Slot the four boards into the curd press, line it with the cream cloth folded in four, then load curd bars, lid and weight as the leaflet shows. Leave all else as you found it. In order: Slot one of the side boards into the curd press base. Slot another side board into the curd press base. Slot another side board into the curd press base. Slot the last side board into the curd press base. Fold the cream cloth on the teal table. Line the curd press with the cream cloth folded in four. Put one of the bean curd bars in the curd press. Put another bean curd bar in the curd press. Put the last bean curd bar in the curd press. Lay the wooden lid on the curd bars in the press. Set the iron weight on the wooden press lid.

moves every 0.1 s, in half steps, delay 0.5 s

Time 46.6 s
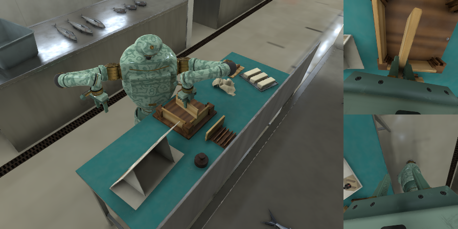C545 R398748501500600500419500559060e338717532 L524759519501600498578501563012e588709553

L503498507500500500500 B464516534
B456519542
L501498506 B455519542
B460516537
B472512527
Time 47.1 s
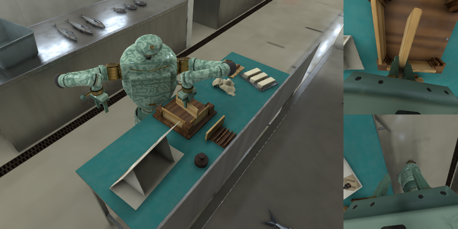C545 R399748501500600500419500558060e339717533 L525759520501600498577500563012e589709556

B487506513
hold
hold
hold
hold
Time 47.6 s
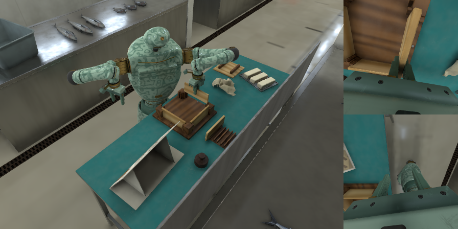C545 R421748518500600500411500546060e356717539 L543759554501600498568501574012e601709597

hold
hold
hold
hold
L497510501
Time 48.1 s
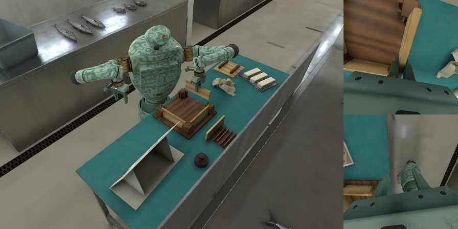C545 R424748520500600500410500544060e359717540 L545759559501600499566500575012e602709604

L494520498502500501500
L492524497502500504500
L495522497
L498512499
hold
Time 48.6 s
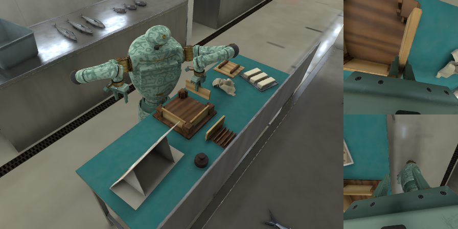C545 R424748520500600500410500544060e359717541 L545759560501600498566500575012e602709604

L499500502
hold
L499498502502500501500
L499500502503500502500
L496504502505502503500
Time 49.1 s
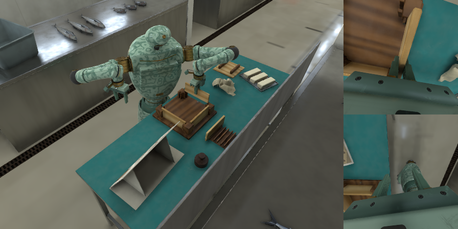C545 R424748520500600500410500544060e359717541 L544765559500600500566501575012e602712602

L498508503
L500508500502500501500
L504504498
L506502495
L505502496
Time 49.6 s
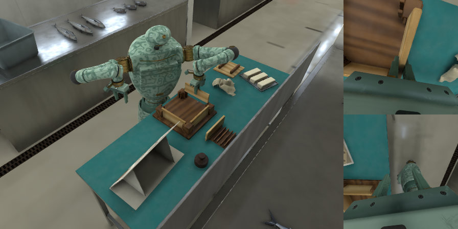C545 R424748520500600500410500544060e359717541 L543765559499600501566500575012e602713602

L502504501497500498500
L499506502
L499508502497500498500
L499510502
L498508503499500497500
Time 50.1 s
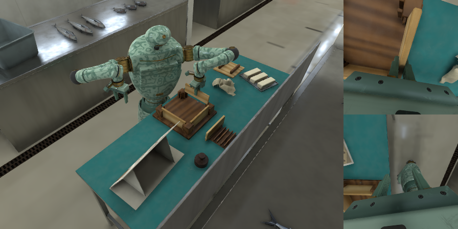C545 R424748520500600500410500544060e359717541 L544767558497600503566500575012e602714602

L498504503
L499500502
hold
hold
L500514500
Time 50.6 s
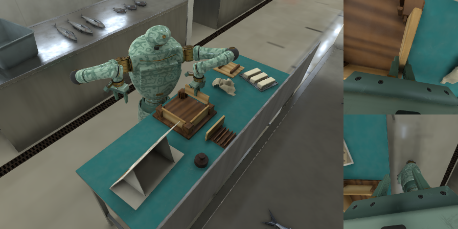C545 R424748520500600500410500544060e359717541 L544769558499600500567500575012e602715602

L500528500499500502500
L499536502
L499536502
L499536502
L500532500498500499500
L502520501
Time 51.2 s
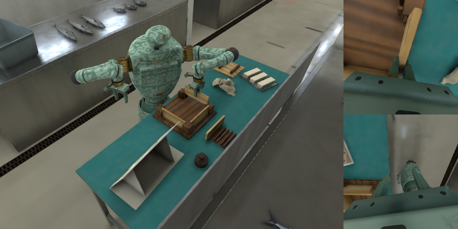C545 R424748520500600500410500544060e359717541 L543771558500600501566500575012e602715601

hold
L499500502
hold
L499500502500500500524
hold
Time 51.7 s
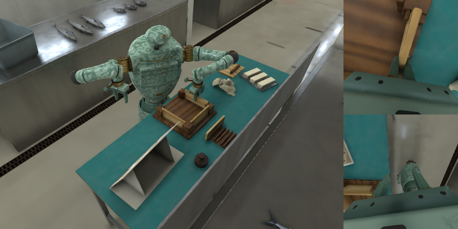C545 R424748520500600500410500544060e359717541 L543781558499600500566500575012e603720600

hold
hold
L500494500
L500472500
L500446500
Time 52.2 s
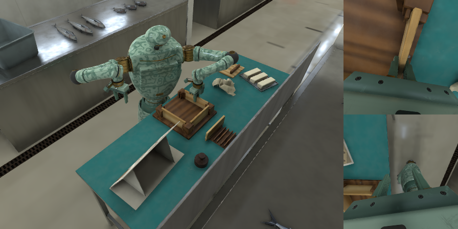C545 R424748520500600500410500544060e359717541 L543782558500600500566500575014e603721600

L501428496500498500500
L505422489500494500500
L510446475500482500500
L512474465500472500500
L515492457500466500500
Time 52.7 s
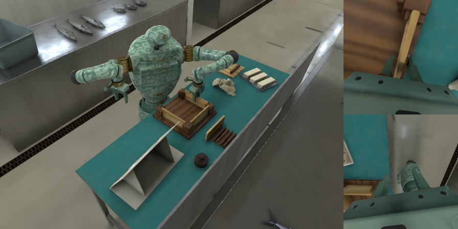C545 R424748520500600500410500544060e359717541 L543778558500600500566501575036e603720601

L518496452500464500500
L518496452500462500500
L517496454498464499500
L518498452498464499500
L518498452500464500500
